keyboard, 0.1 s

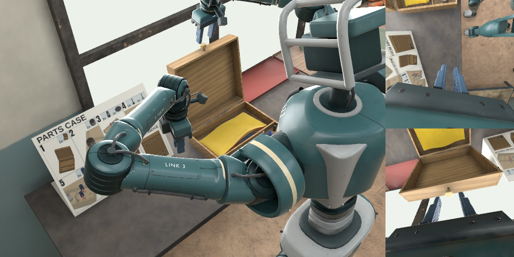R 7 722 1213, -15 97 18, -76 1 -65, 43. L -78 803 766, 0 100 0, 36 0 -93, 17. Base. Camera 1907, -3 69 72, 100 5 0

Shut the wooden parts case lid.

R> f4 w1 x3
